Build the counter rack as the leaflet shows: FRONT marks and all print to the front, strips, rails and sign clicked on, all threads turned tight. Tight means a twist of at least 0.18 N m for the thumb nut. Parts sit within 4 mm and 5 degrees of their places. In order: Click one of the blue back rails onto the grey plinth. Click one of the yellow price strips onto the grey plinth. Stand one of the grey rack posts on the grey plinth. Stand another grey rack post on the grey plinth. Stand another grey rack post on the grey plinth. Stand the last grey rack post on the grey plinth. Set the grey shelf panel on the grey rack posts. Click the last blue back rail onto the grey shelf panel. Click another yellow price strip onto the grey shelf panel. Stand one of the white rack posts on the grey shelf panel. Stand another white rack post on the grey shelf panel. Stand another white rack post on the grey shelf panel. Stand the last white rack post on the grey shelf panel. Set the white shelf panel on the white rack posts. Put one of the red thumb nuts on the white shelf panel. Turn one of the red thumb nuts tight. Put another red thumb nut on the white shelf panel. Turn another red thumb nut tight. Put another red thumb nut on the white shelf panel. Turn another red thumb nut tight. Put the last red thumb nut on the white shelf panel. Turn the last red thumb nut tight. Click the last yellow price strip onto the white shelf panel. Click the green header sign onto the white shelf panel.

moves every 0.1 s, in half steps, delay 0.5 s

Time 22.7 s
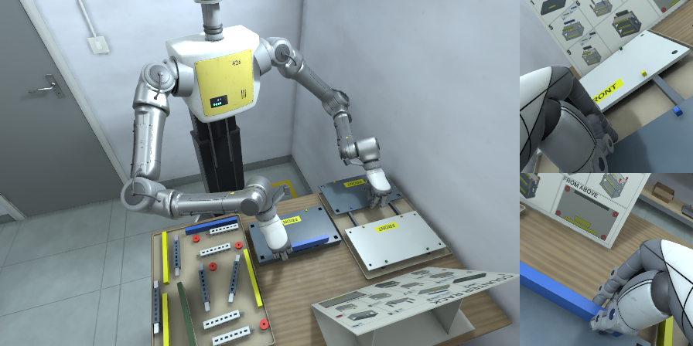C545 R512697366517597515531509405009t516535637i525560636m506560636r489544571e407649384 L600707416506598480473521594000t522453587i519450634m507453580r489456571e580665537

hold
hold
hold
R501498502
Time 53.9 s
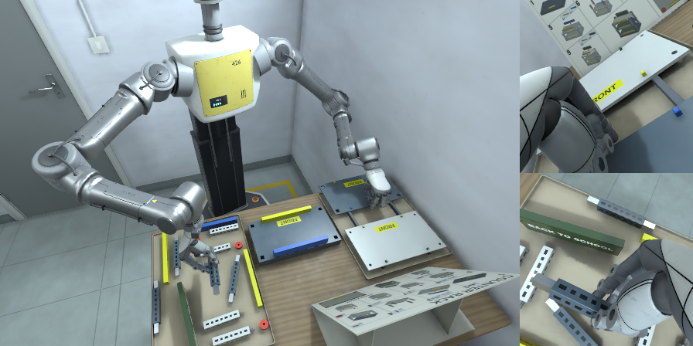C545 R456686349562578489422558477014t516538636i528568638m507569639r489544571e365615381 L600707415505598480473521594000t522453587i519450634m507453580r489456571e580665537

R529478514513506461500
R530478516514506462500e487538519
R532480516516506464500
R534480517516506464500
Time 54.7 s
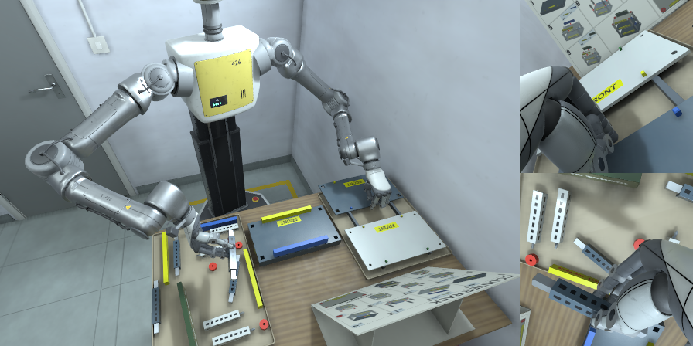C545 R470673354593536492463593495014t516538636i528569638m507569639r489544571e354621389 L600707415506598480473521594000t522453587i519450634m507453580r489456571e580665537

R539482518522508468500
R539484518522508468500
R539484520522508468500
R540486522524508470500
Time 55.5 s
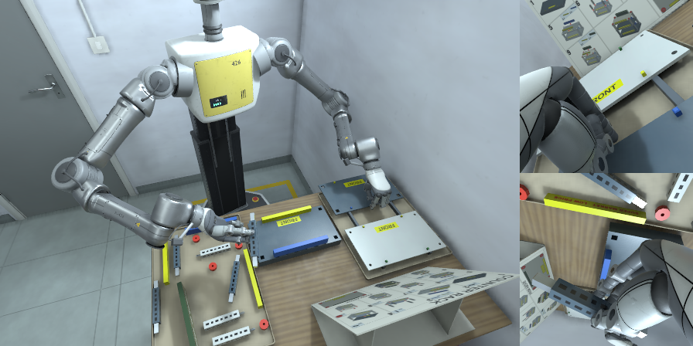C545 R486664360599492486512596525014t516538636i528569638m507569639r489544571e356642396 L600707415506598480473521594000t522453587i519450634m507453580r489456571e580665537

R546488522529512477500
R547490524529512477500
R547492524531512478500
R547494524532512480500
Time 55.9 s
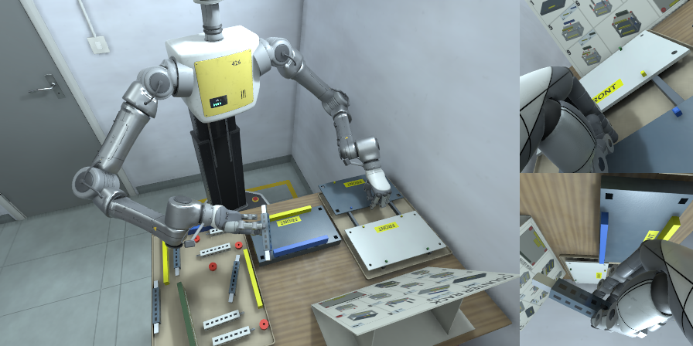C545 R495661363594475476533585541014t516538636i528569638m507569639r489544571e362655401 L600707415506598480473521594000t522453587i519450634m507453580r489456571e580665537

R549494523532514482500
R549496525531514485500
R549498523531516486500
R551500523533516486500
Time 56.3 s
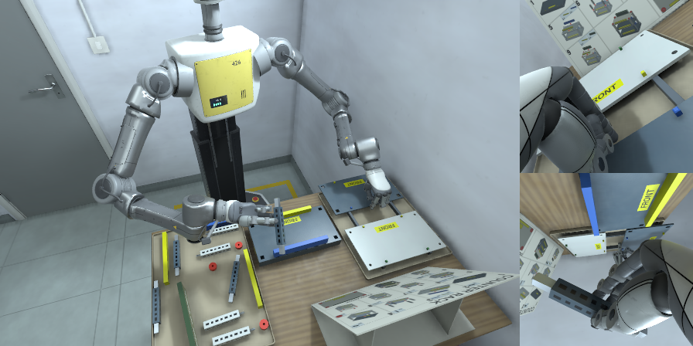C545 R505658367586466463550568553014t516538636i528569638m507569639r489544571e370666406 L600707415506598480473521594000t522453587i519450634m507453580r489456571e580665537

R551500524534516488500
R551504524533518490500
R552504522533518492500
R552508522534520494500
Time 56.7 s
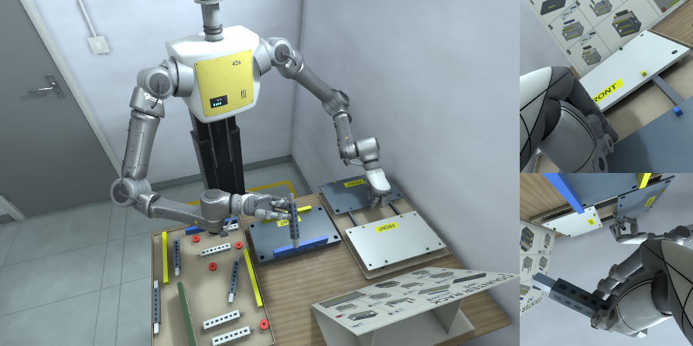C545 R515657371577466446564547561014t516538636i528569638m507569639r489544571e380674409 L600707415506598480473521594000t522453587i519450634m507453580r489456571e580665537

R552512522533520499500
R552516522532522501500
R553518524532524501500
R553520524532524503500
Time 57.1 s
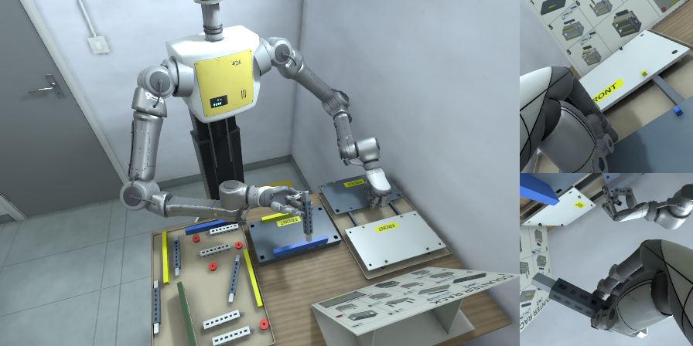C545 R526658375566474430575525561014t516538636i528569638m507569639r489544571e389673405 L600707415506598480473521594000t522453587i519450634m507453580r489456571e580665537

R554524521531524505500
R554530519527524507500
R552538520523524508500
R547542519521520508500
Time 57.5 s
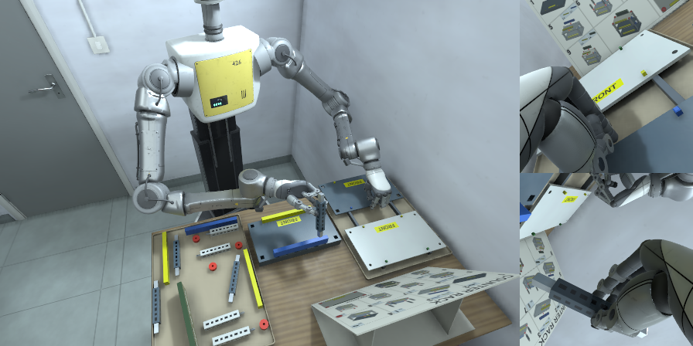C545 R537662378554491416584509554014t516538636i528569638m507569639r489544571e404669399 L601707415506598480473521594000t522453587i519450634m507453580r489456571e580665537

R538544514512512505500
R526544509505504503500
R510538505
R501528504
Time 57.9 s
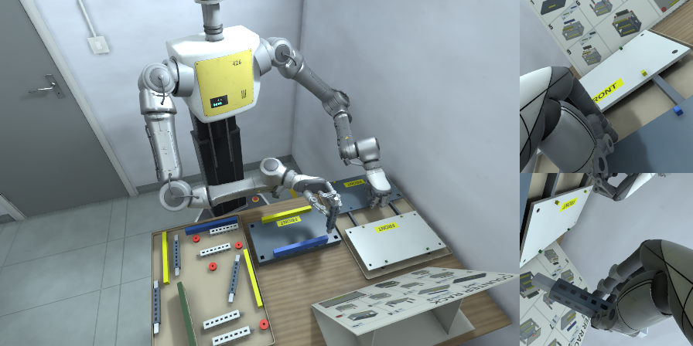C545 R548669382538512408592502539014t516538636i528569638m507569639r489544571e422673405 L601707415506598480473521594000t522453587i519450634m507453580r489456571e580665537

R498514501
hold
hold
hold
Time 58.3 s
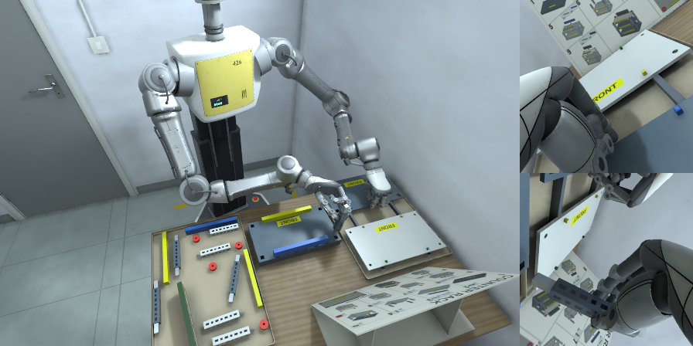C545 R557679385528522407595503530014t516538636i528569638m507569639r489544571e434676413 L601707416505598480473521594000t522453587i519450634m507453580r489456571e580665537

hold
hold
hold
R496496499
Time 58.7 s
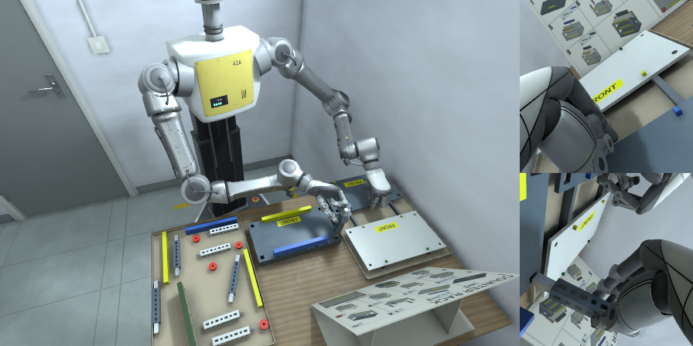C545 R557683385529522407595503530014t516538636i528569638m507569639r489544571e434677414 L600707415505598480473521594000t522453587i519450634m507453580r489456571e580665537

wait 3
R496498501499500496500
R494500502495498491500
R494504502495498489500
R494504500
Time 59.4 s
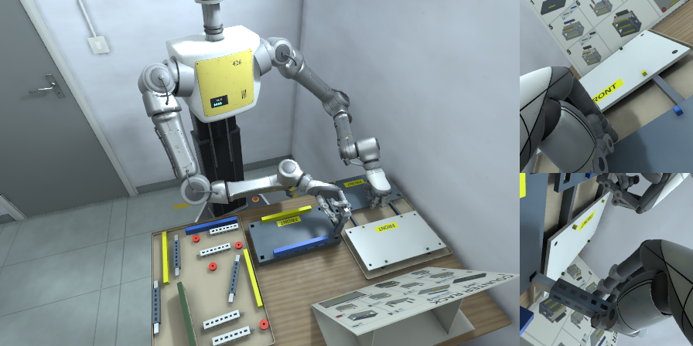C545 R557682385529522407595503530014t516538636i528569638m507569639r489544571e434677414 L601707415505598480473521594000t522453587i519450634m507453580r489456571e580665537

R496504501
R496506501
R498508501
R498510501
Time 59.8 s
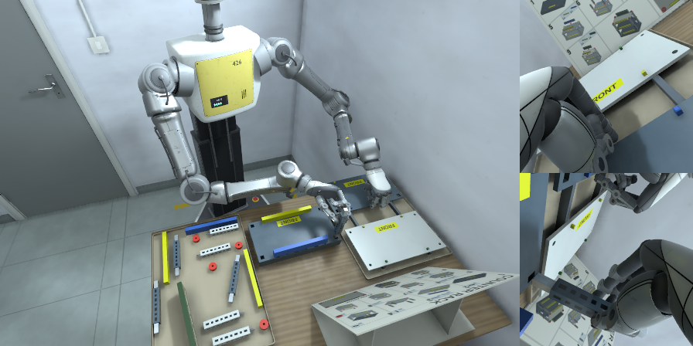C545 R557683385530519407595499531014t516538636i528569638m507569639r489544571e433677415 L601707415505598480473521594000t522453587i519450634m507453580r489456571e580665537

R496510501
R496508501
R496508501
R496510501e501496498
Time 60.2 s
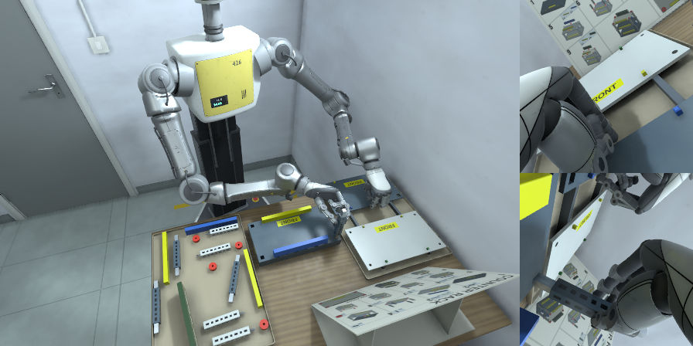C545 R557684385531518407595498531014t516538636i528569638m507569639r489544571e432679416 L601707415505598480473521594000t522453587i519450634m507453580r489456571e580665537

R496510501
R498510501
R498510501
R496508501
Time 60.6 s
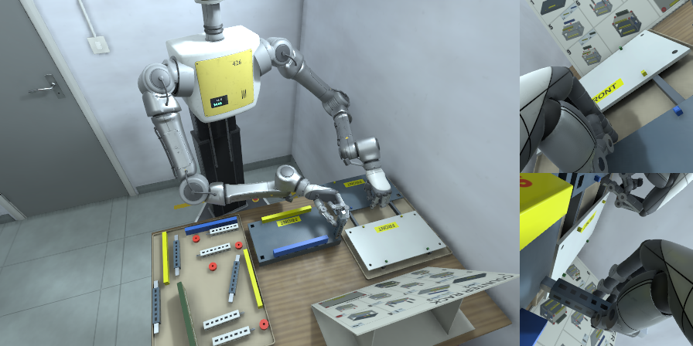C545 R557686385531518407595498531014t516538636i528569638m507569639r489544571e432679417 L601707415505598480473521594000t522453587i519450634m507453580r489456571e580665537

R496504501
hold
hold
Rt498489500i497508500m500504500
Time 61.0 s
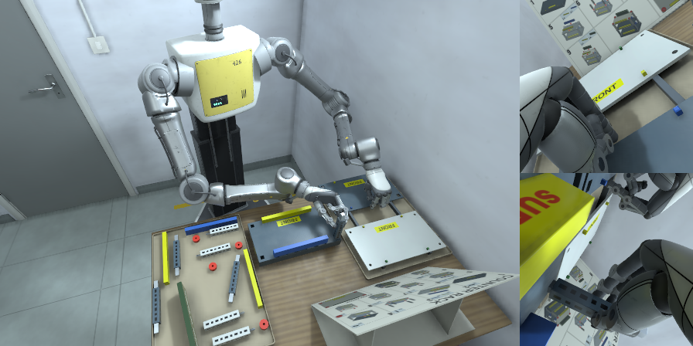C545 R557689385531518407595498531014t516538636i528569638m507569639r489544571e432679417 L601707415505598480473521594000t522453587i519450634m507453580r489456571e580665537

Rt498486499m500506500
Rt498487498i496508499m500508500
Rt498484498i498508499m500504500
Rt499495499i500505499m500500498
Rt500501500i501499499
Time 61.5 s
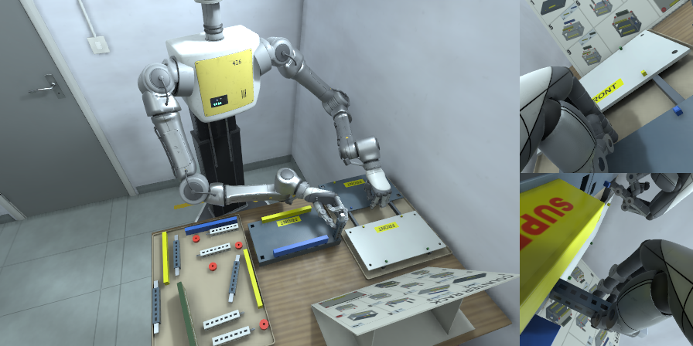C545 R557690385531518407595498531014t516538636i528569638m507569639r489544571e432679418 L600707416505598480473521594000t522453587i519450634m507453580r489456571e580665537

Rt501506501i501496499m500499498
Rt501505500i501495498
Rm500501499
hold
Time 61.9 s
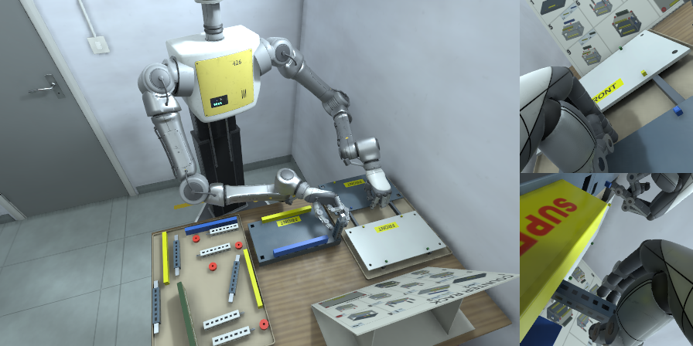C545 R557690385531518407595498531037t514523634i524578638m507576639r489544571e431679418 L601707415505598480473521594000t522453587i519450634m507453580r489456571e580665537

hold
hold
R493492519i500501501m500499500
R483484534502500499500t500507499i500498500m500496499r500500499
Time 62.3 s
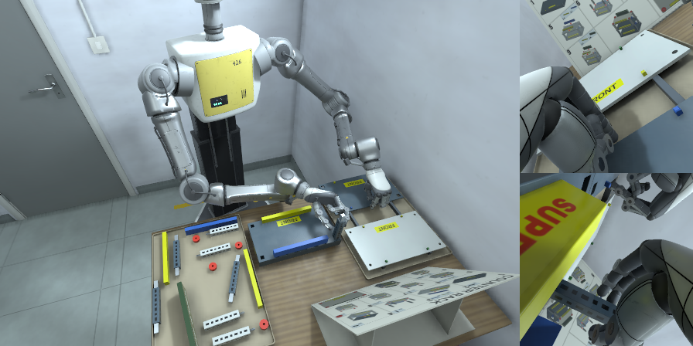C545 R557690385531518407595498531034t514525635i525576636m507574636r489544571e431679418 L601707415505598480473521594000t522453587i519450634m507453580r489456571e580665537

R461480537511502501500t500501500i500499500m500499500r500499500
R440478524520506503500t500504499i500497499m500497499r500500499
R424482498528508504500t500498500i501500500m500501500r500500501
R417488473535510504500e442496473
R416494456537510504500
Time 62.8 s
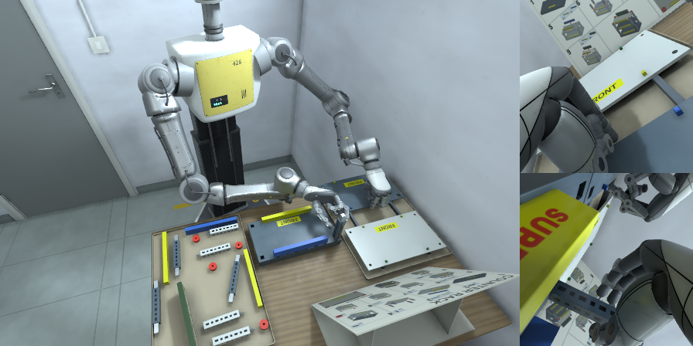C545 R556690387531519407595498531032t515527634i525575636m507575636r489544571e431680418 L601707415505598480473521594000t522453587i519450634m507453580r489456571e580665537

R421496451537510504500
R423496452539510505500i499500500
R426496455539510505500
R426498455537510506500
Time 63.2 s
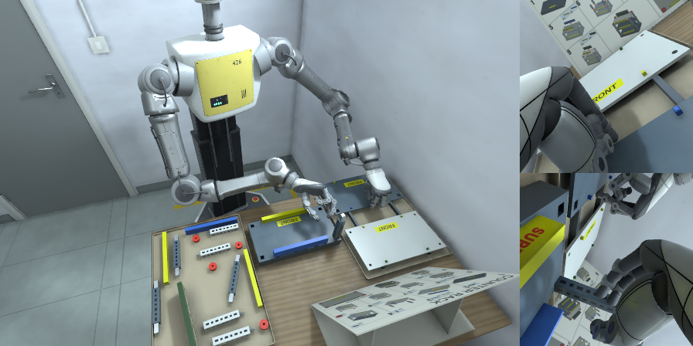C545 R543687390527534410596495527027t515530634i526573635m507573635r489543571e423682419 L600707416505598480473521594000t522453587i519450634m507453580r489456571e580665537

R428500455537510504500
R428500455537510504500
R428500455537510506500
R430500454537508506500
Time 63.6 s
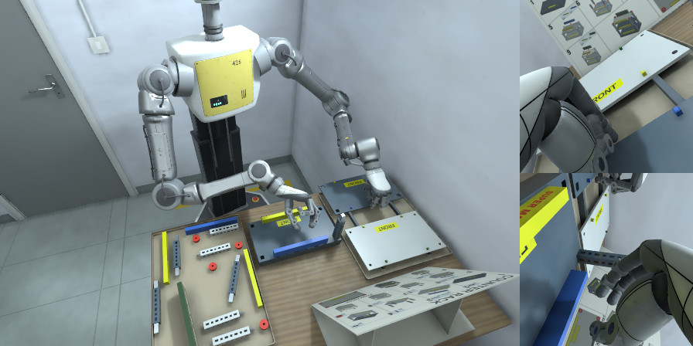C545 R527687380520558421598492519029t515528634i526574635m507573635r489543572e410680412 L600707415505598480473521594000t522453587i519450634m507453580r489456571e580665537

R428502455539508505500
R426504455538508503500
R426506455538508503500
R424508454539508505500
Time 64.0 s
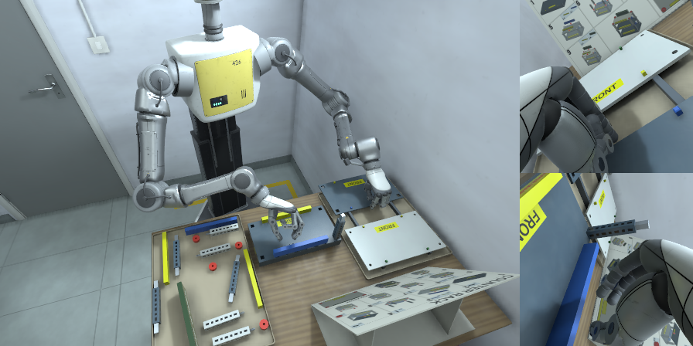C545 R512688372513578439599491510029t515528634i525574635m507573635r489543572e398674405 L600707415505598480473521594000t522453587i519450634m507453580r489456571e580665537

R423512452539508505500
R421518452537508504500
R422526454537508504500
R432534460535506504500
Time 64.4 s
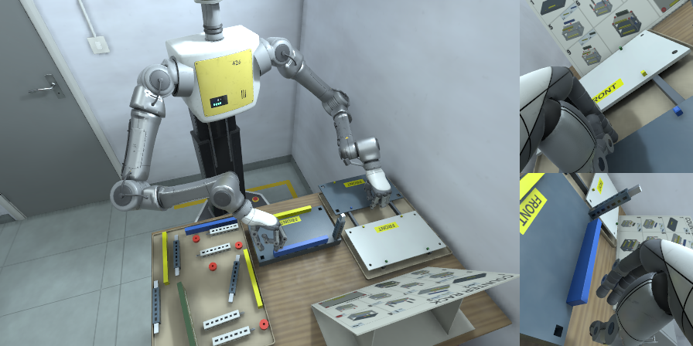C545 R497690363508592461600492502029t515528634i525574635m507574635r489543572e386665398 L600707415505598480473521594000t522453587i519450634m507453580r489456571e580665537

R447540468528504504500
R468542482520504503500
R483536492513502502500
R495520497
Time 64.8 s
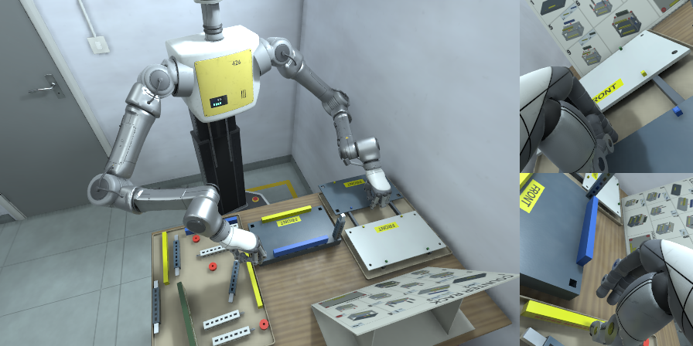C545 R481694354503599487600496495029t515528634i525574635m507574635r489543572e375655394 L600707415505598480473521594000t522453587i519450634m507453580r489456571e580665537

R498506501
hold
hold
hold
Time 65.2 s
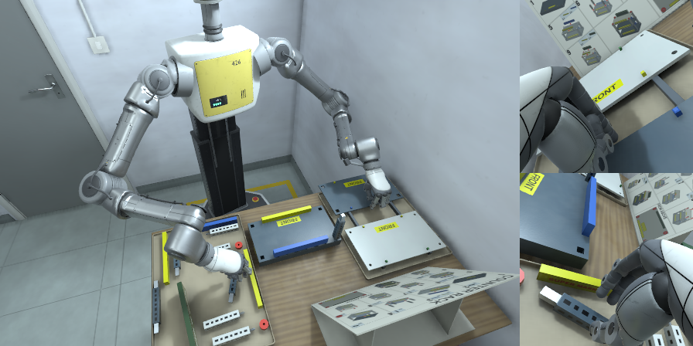C545 R471703349501600506600499491029t515528634i525574635m507574635r489543572e371651393 L600707415506598480473521594000t522453587i519450634m507453580r489456571e580665537

R501498502
R503498503
R503498503
hold
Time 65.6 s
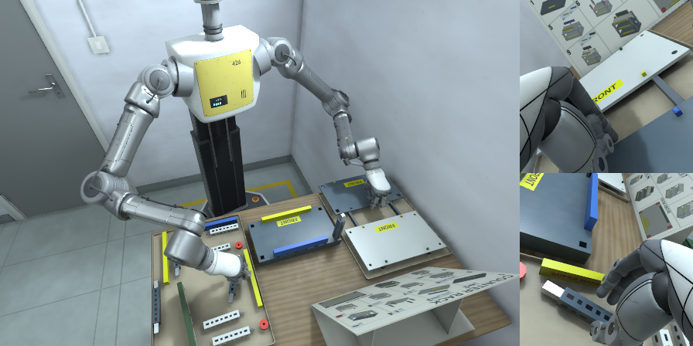C545 R470705348501600508600500492029t515528634i525574635m507574635r489543572e372652393 L600707415506598480473521594000t522453587i519450634m507453580r489456571e580665537

hold
R501506502
R501514502
R501520502
R498518501
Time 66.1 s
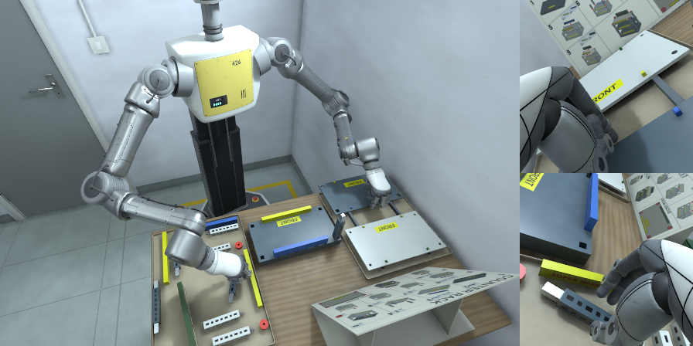C545 R471705349501600508600500492029t515528634i525574635m507574635r489543572e372652393 L600707415506598480473521594000t522453587i519450634m507453580r489456571e580665537

R498516501
R499512502
hold
hold
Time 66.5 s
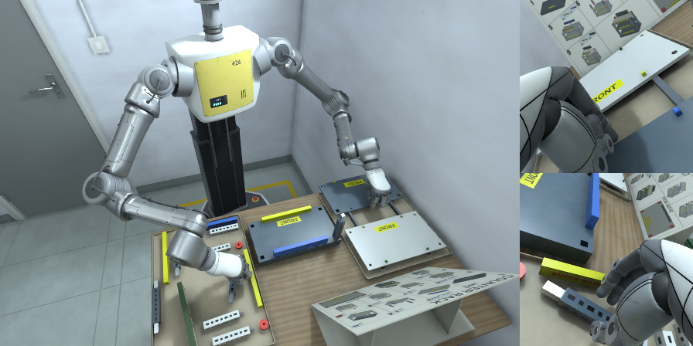C545 R471707349501600508600500492029t515528634i525574635m507574635r489543572e373653393 L600707415506598480473521594000t522453587i519450634m507453580r489456571e580665537

hold
hold
hold
R496498501
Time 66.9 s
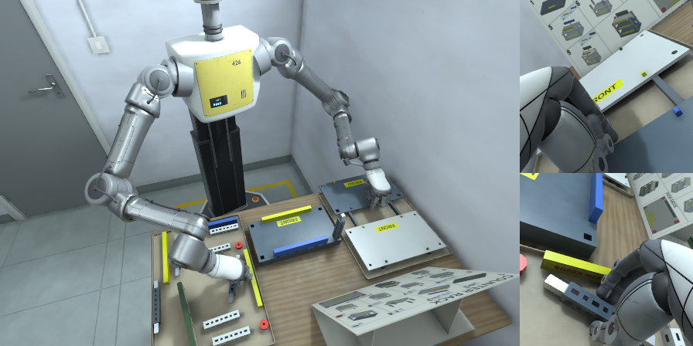C545 R471710349501600508600500492029t515528634i525574635m507574635r489543572e374654394 L600707415506598480473521594000t522453587i519450634m507453580r489456571e580665537

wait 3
Rt502513501i501492501m500492501
Rt503516500
Ri500492500m500491500
Rt503516497i499491499m499489498
Rt504523494i499490498m499488497
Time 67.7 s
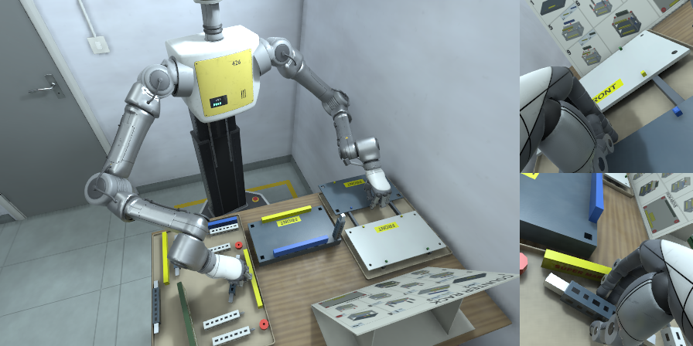C545 R471710349501600508600500492029t515528634i525574635m507574635r489543572e373654394 L600707415506598480473521594000t522453587i519450634m507453580r489456571e580665537

Rt506529491i498489498
Rt506530490i498488497
Rt506530490
hold
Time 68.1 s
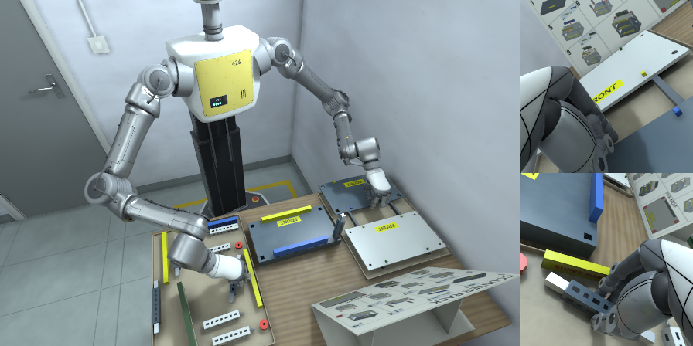C545 R471710349501600508600500492016t516536636i526568637m507568637r489543572e373654394 L600707415506598480473521594000t522453587i519450634m507453580r489456571e580665537

hold
hold
R499490502
R501474504498500501500
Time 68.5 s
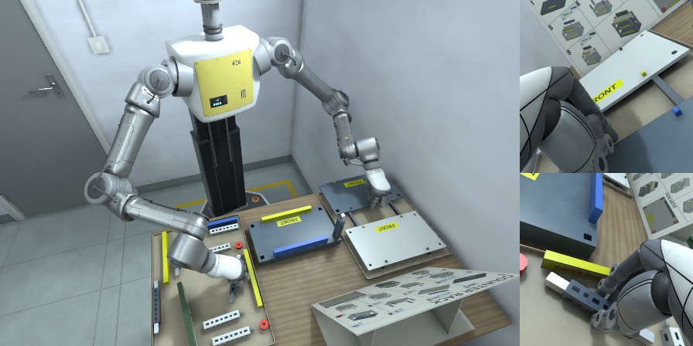C545 R471710349501600507600500492014t516538636i527568638m507568638r489543572e373654394 L600707415506598480473521594000t522453587i519450634m507453580r489456571e580665537

R509454508492500500500
R519442515483500499500
R538436530475498499500
R559434545468496499500
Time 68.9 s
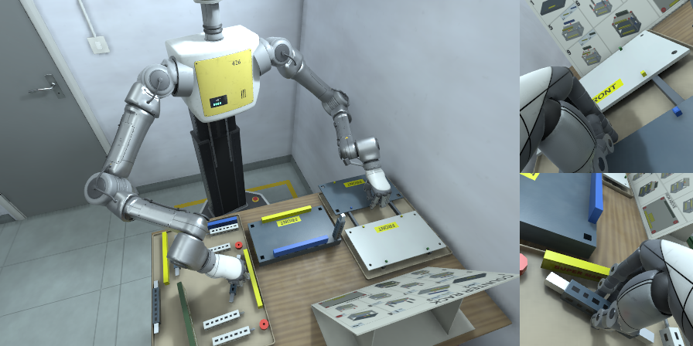C545 R471709349501600507600500492014t516538636i527568638m507568638r489543572e373654394 L600707415506598480473521594000t522453587i519450634m507453580r489456571e580665537

R572440554466496500500
R576450559465496500500
R574462559464494498500
R570466561462492499500
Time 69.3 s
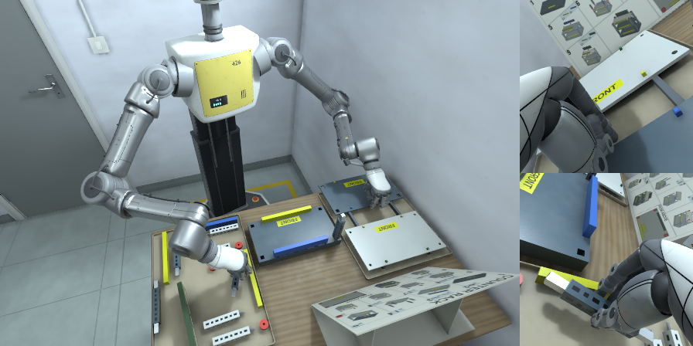C545 R474700350501600499600499492014t516539636i527569638m507569639r489543572e372652393 L600707415506598480473521594000t522453587i519450634m507453580r489456571e580665537

R566472560462492499500
R564476560464492498500
R563478558464492498500
R561480559464492498500
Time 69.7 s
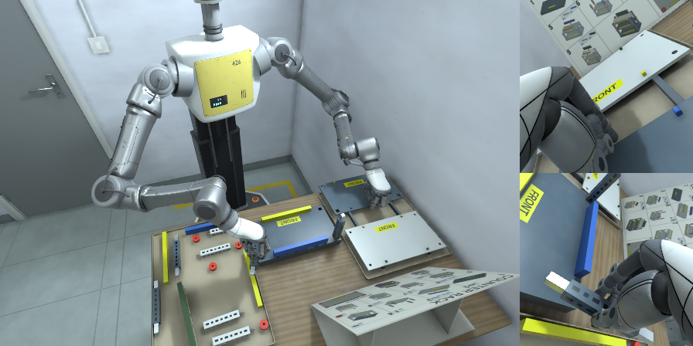C545 R489689360501597474600497495014t516539636i527569638m507569639r489543572e378656393 L600707415506598480473521594000t522453587i519450634m507453580r489456571e580665537

R559482560464492498500
R556484563463490496500
R554486563463490496500
R554488561463490496500
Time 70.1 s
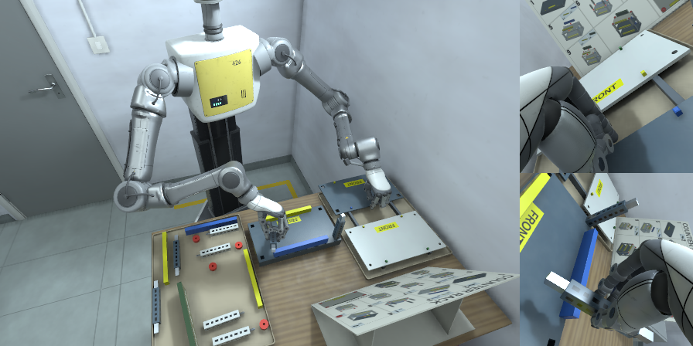C545 R503683371504587450600496502014t516539636i527569638m507569639r489543572e391663395 L600707415506598480473521594000t522453587i519450634m507453580r489456571e580665537

R556490561463490496500
R554494561463488496500
R554498561465488496500
R552500562465488496500e552506520
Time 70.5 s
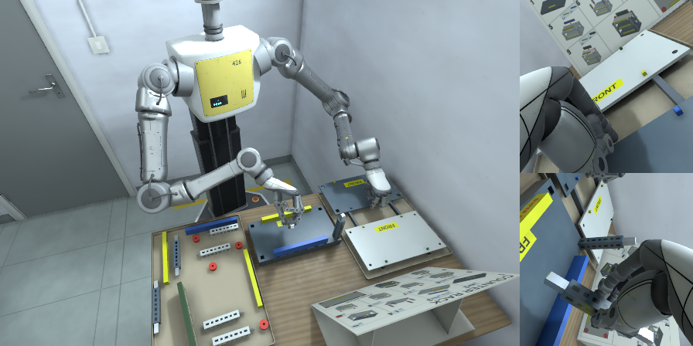C545 R516679383509570429600496509014t516539636i527569638m507569639r489543572e405669399 L601707415505598480473521594000t522453587i519450634m507453580r489456571e580665537

R555504565465488496500e552504520
R555508565465488496500e552504522
R552518562467488495500e547506524
R543528554471490494500e538506522
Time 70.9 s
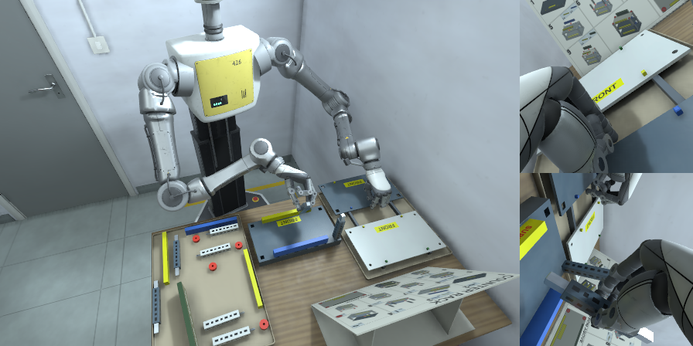C545 R529676395517549414598497517014t516539636i527569638m507569639r489543572e417674405 L601707415505598480473521594000t522453587i519450634m507453580r489456571e580665537

R530534539477490494500
R518536524482492497500
R506532513489494499500
R499526504494496500500
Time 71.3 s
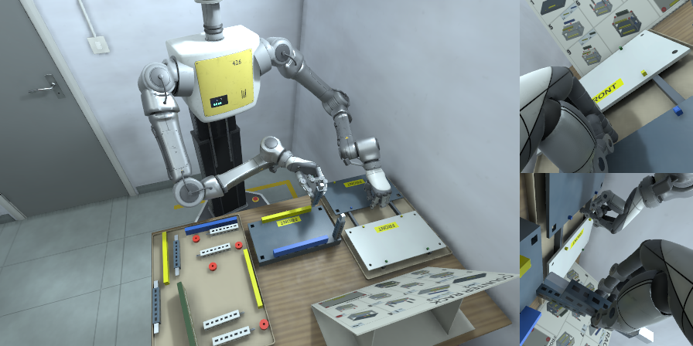C545 R541677408525525406597500525014t516539636i527569638m507569639r489543572e428675410 L601707415506598480473521594000t522453587i519450634m507453580r489456571e580665537

hold
R498504499
hold
hold
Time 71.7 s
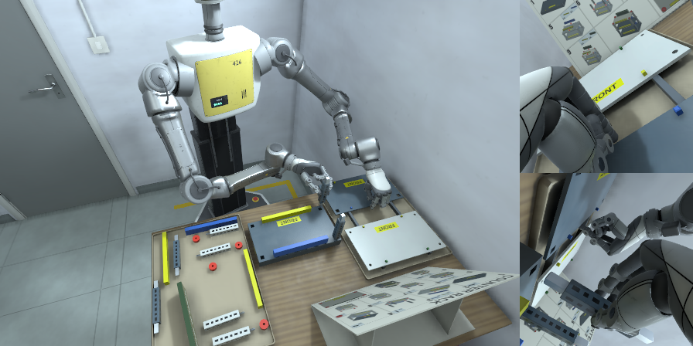C545 R548684416531509405595501531014t516539636i527569638m507569639r489543572e434677414 L601707415505598480473521594000t522453587i519450634m507453580r489456571e580665537

hold
hold
R496496499
hold
hold
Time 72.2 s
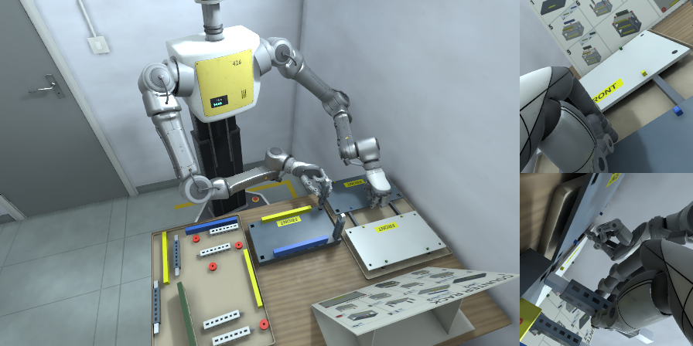C545 R548686416532508405595502532014t516539636i527569638m507569639r489543572e433677415 L601707415505598480473521594000t522453587i519450634m507453580r489456571e580665537

R496498501
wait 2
R496500499499502498500
R496502499498504494500
R496502499
R496502499
R498504499
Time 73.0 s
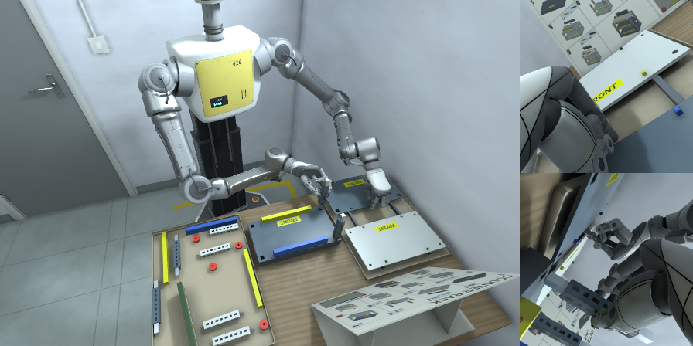C545 R548686416532508406595502532014t516539636i527569638m507569639r489543572e433677414 L601707415505598480473521594000t522453587i519450634m507453580r489456571e580665537

R498508501
R498508501
R496510501
R496510501
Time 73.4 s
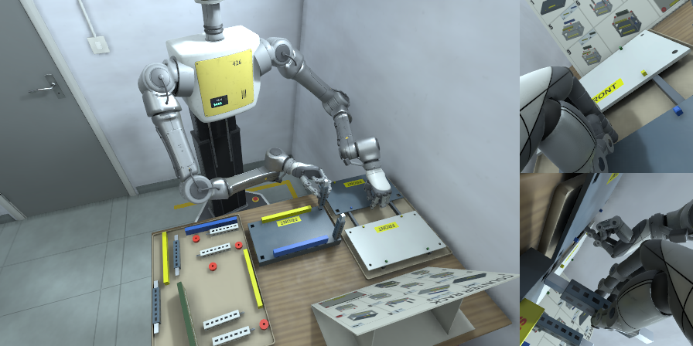C545 R548687415530506405595500530014t516539636i527569638m507569639r489543572e433678415 L601707415505598480473521594000t522453587i519450634m507453580r489456571e580665537

R496510501
R498508501
R498510501
R496510501
